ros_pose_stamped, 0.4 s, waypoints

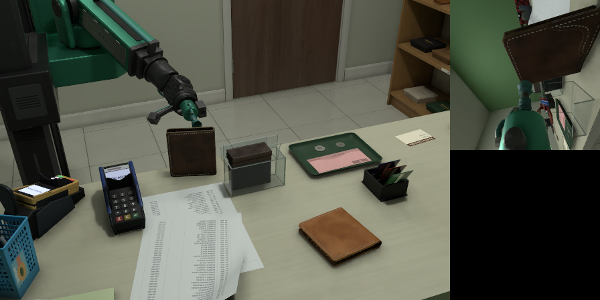R 243 -622 116, 0 -100 -6, 2 6 -100, 40. Camera -2 -1644 696, 25 81 -53, 95 -31 -3
pose: {position: {x: 0.2431, y: -0.6216, z: 0.1162}, orientation: {x: 0.005, y: 0.727, z: -0.687, w: 0.006}}
gripper: {position: 0.0400}

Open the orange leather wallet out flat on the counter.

pose: {position: {x: 0.2851, y: -0.6395, z: 0.1443}, orientation: {x: -0.113, y: 0.747, z: -0.649, w: 0.095}}
